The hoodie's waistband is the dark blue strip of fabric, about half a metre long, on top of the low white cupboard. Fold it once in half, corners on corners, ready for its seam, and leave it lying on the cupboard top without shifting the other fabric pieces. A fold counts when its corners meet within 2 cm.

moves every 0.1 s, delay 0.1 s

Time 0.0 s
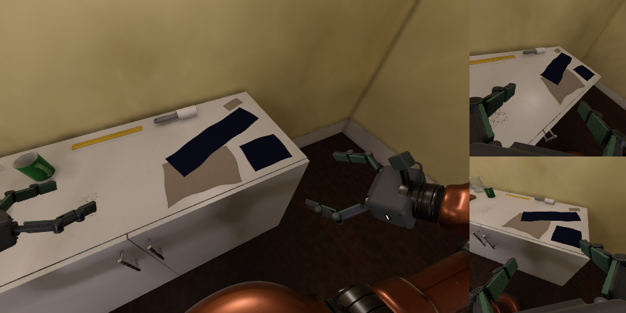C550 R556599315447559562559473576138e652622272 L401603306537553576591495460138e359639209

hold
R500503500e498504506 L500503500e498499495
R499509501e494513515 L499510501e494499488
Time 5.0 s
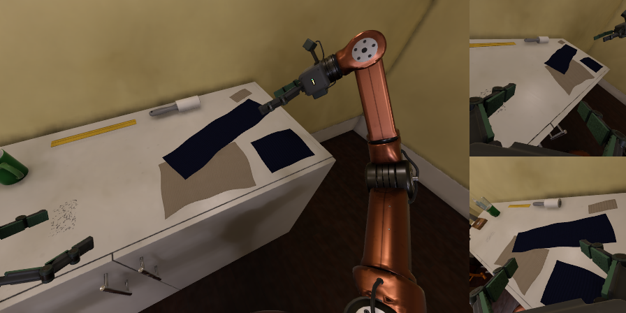C550 R526589383430569520546521586138e606607323 L411600285537553576591495460138e361623174

R493517544501507491500e483476507
R497515541502507490500e483476506
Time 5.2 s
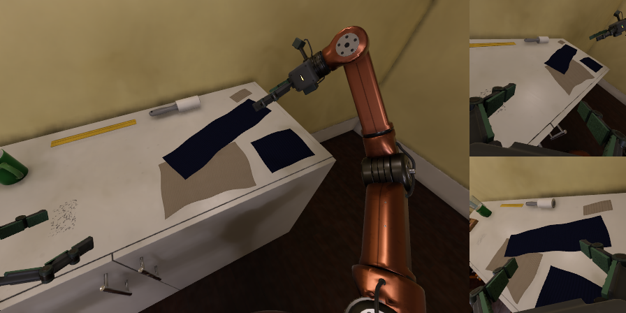C550 R524592391434572522549519585138e603602324 L412600284537553576591495460138e361622174

R501513538502507490500e484477504
R505510535502507491500e486477503
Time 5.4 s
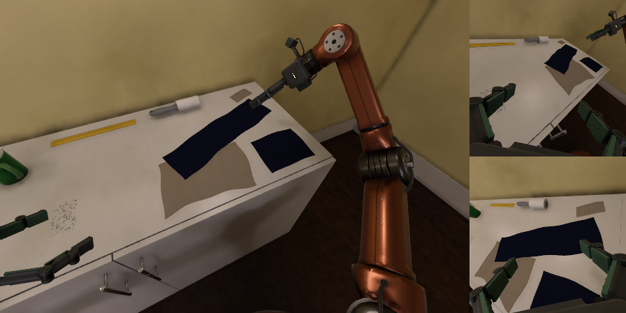C550 R523595398440576524553516583138e599598326 L412600284537553577591495460138e361622174

R509508532502507491500e487479502
R512506528503507491500e490481501
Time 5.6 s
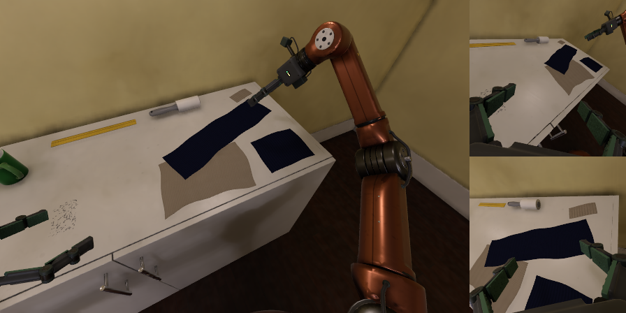C550 R524597404445579527557512581138e597595326 L411600285537553577591495460138e361623174

R513504525503506492500e492482500
R513502521503506493500e493485500
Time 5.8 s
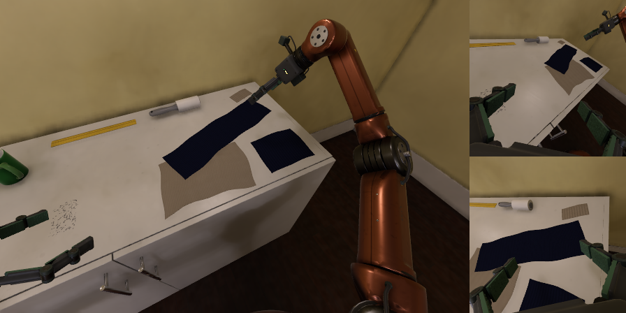C550 R526598409450581530561508579138e595591326 L411600285537553576591495460138e361623174

R513500518502505494500e493487499
R512500515502504495500e495489499
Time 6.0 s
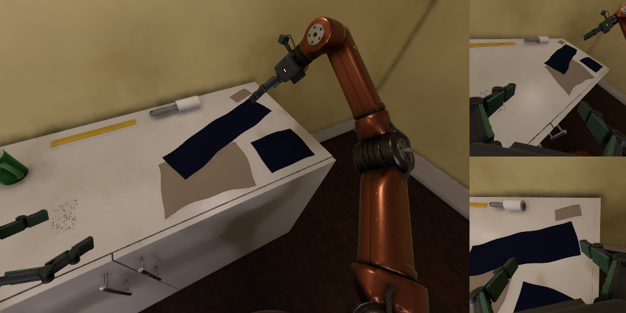C550 R528598412454583532563505577138e594589326 L411600285537553576591495460138e361623174

R510500511502503496500e497490500
R507500508502502497500
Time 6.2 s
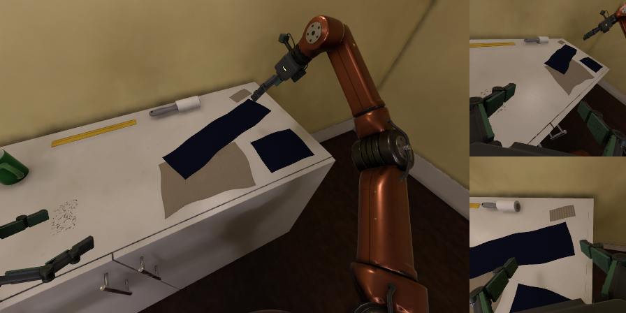C550 R530598415457584534565503576138e593588327 L411600285537553577591495460138e361623174

R505499505501502498500
hold
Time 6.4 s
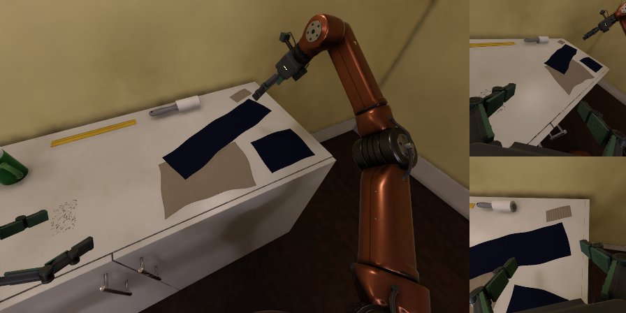C550 R532598416459584535566501575138e593586326 L412600284537553576591495460138e361622174

hold
hold
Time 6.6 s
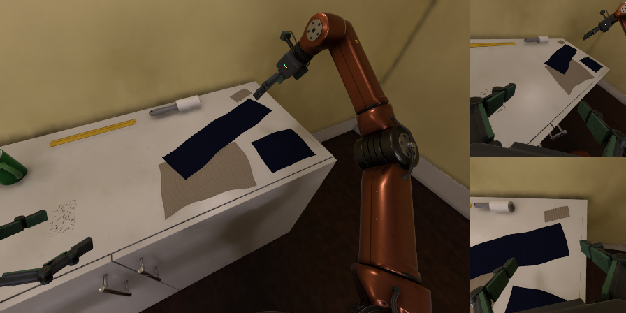C550 R532597416460584536567500575138e593586326 L412599284537553576591495460138e361622174

R500501501500500500485
R499503503
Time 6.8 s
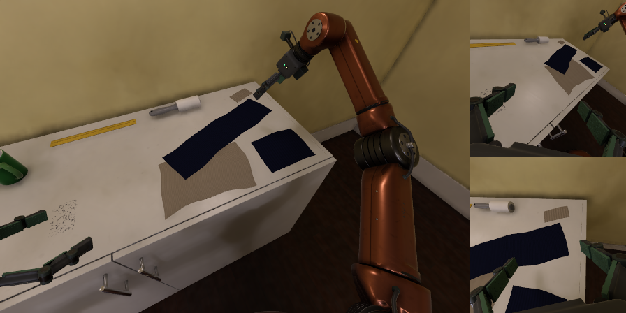C550 R532598416460584536567500575138e593586326 L412599284537553576591495460138e361622174

R499505506500500500471
R498508509
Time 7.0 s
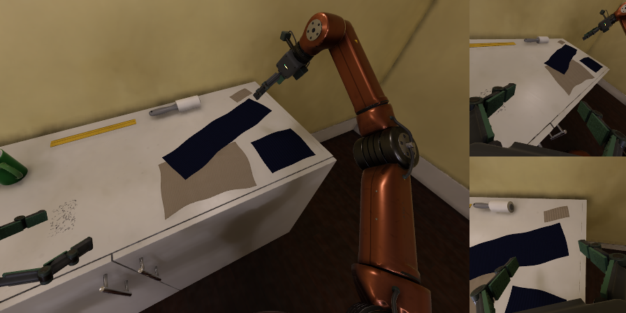C550 R532598417460584536567500575127e592586326 L412599284537553576591495460138e361622174

R498509511500500500470
R498509511
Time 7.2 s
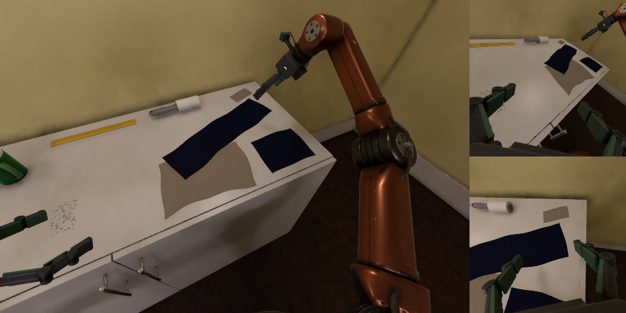C550 R532600418460584535567500575110e590586327 L412599284537553576591495460138e361622174

R498509511501500500473
R499509511
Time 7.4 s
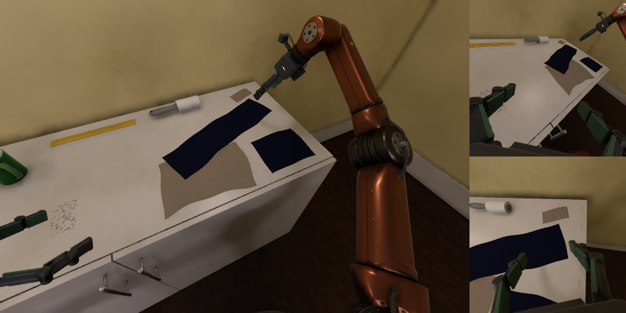C550 R532601420460584535566500575091e589587327 L412599284537553576591495460138e361622174

R498509510500500500476
R498509510
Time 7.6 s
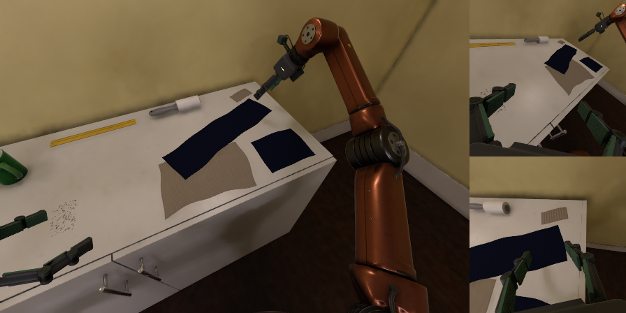C550 R531603422460584536566500575076e587587328 L412599284537553576591495460138e361622174

R498508510500500500475
R499509511
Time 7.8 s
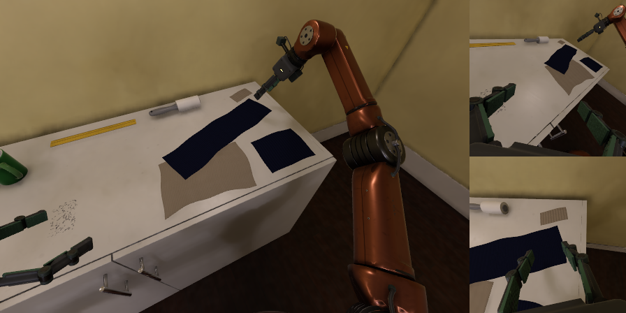C550 R531604424460584535566501575061e585587328 L412599284537553576591495460138e361622174

R498509511501500500479
R499509511
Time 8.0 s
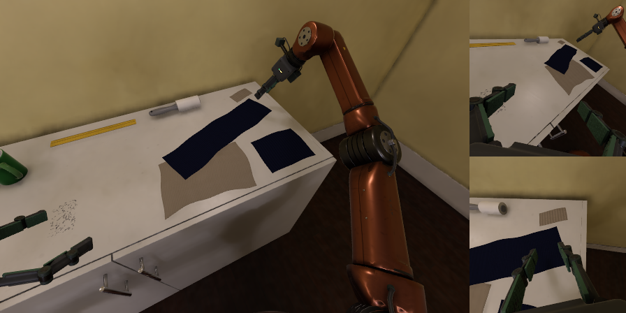C550 R531606426460584535566500575047e584587329 L412599284537553576591495460138e361622174

R498509511
R498508510
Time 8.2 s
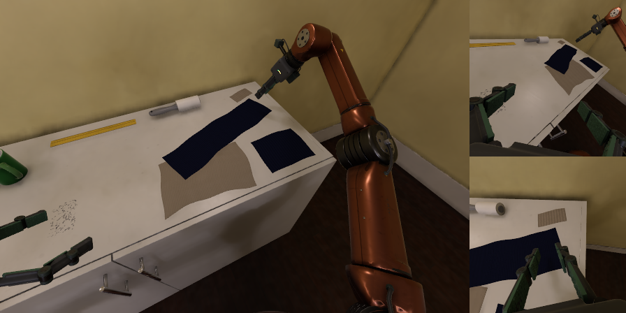C550 R530608427460584536566500575036e582588329 L412599284537553576591495460138e361622174

R498508510
hold
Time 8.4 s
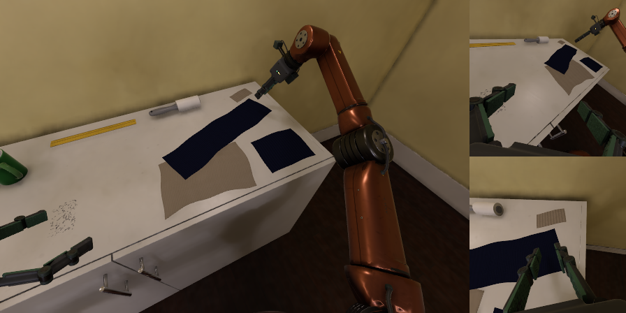C550 R530609429460584535566500575036e579588330 L412599284537553576591495460138e361622174

hold
R501500501
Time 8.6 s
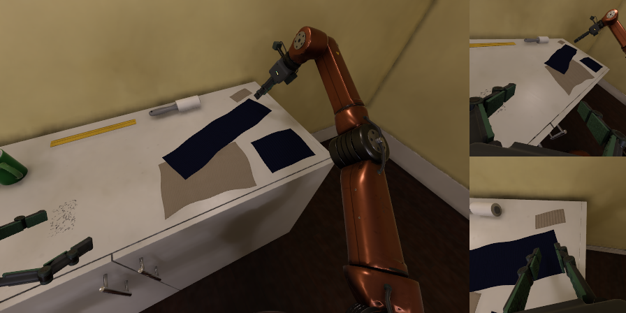C550 R530610430460584535566500575036e578588330 L412599284537553576591495460138e361622174

hold
hold
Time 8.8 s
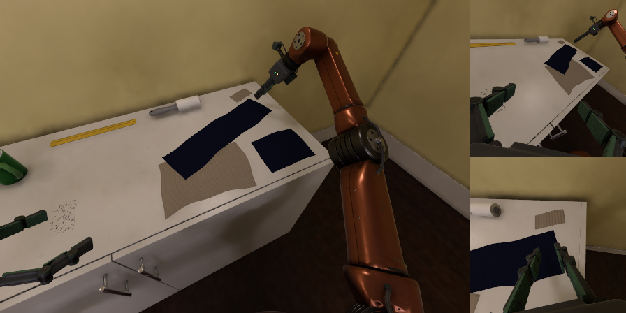C550 R530610431460584536566500575036e578588330 L412599284537553576591495460138e361622174

hold
R497507502
R494516505499500499500
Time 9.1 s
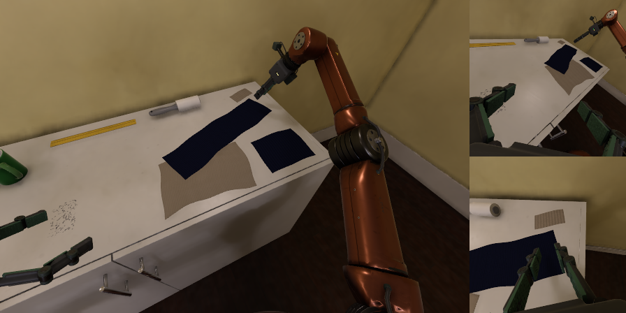C550 R530610431460584536566500575036e578588330 L412599284537553576591495460138e361622174

R492525508
R492530508
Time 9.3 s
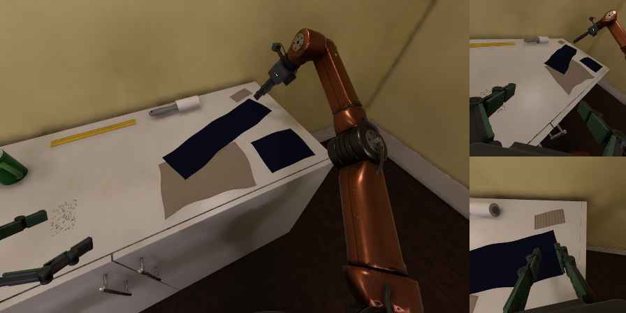C550 R529613432460585535566500575036e576589331 L412599284537553576591495460138e361622174

R494529506
R496526504
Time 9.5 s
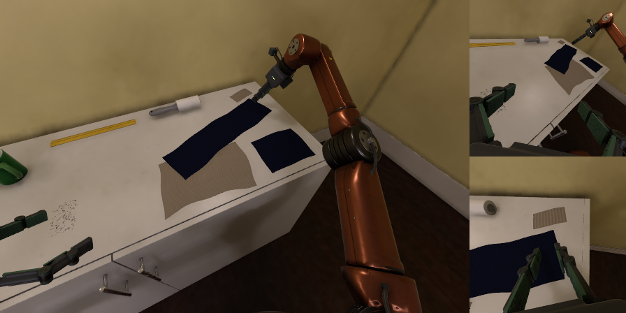C550 R527618433460585535566500575036e575592331 L412600284537553576591495460138e361622174

R497521502500501500500
R499516501
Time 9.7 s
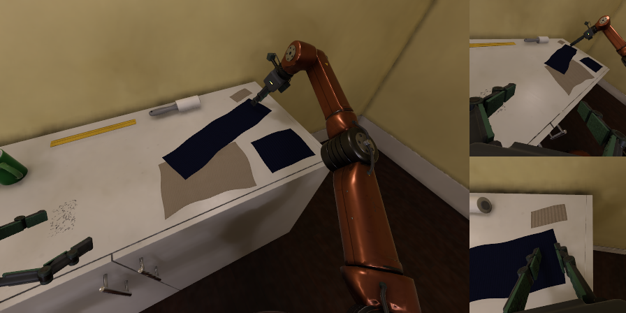C550 R527623434460585535566500575036e576594331 L412599284537553576591495460138e361622174

R500509500
hold
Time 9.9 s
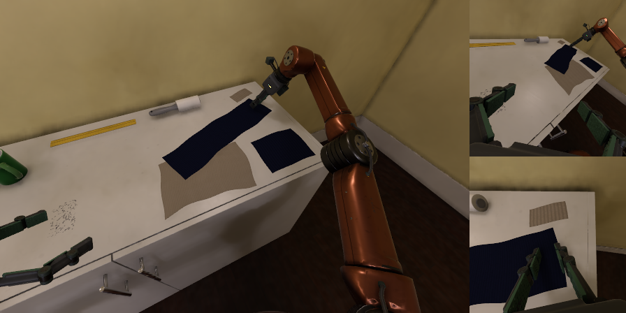C550 R526625434461585535567500574036e577595332 L412599284537553576591495460138e361622174

R501505500499500499500
hold
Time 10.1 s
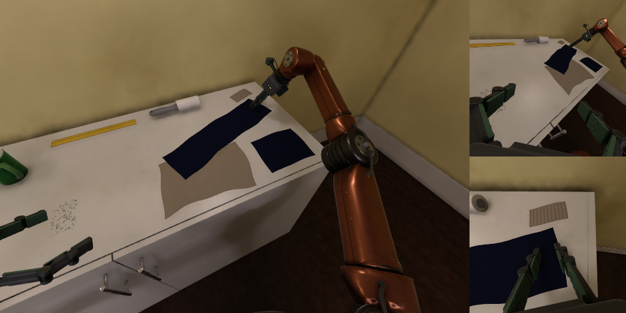C550 R526625434460585536567500574036e577595332 L412600284537553577591495460138e361622174

hold
hold
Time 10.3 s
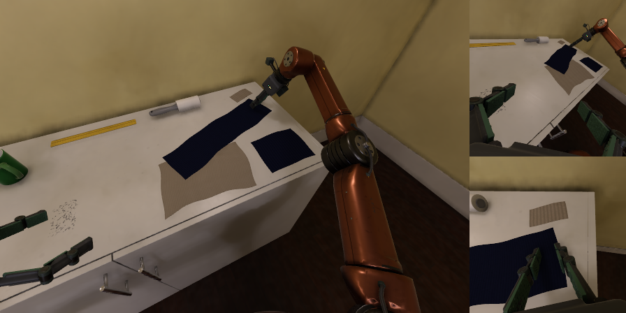C550 R526625434461585536567500574036e576595332 L412600284537553576591495460138e361622174

R501506500499500499490
R501506500499500499490
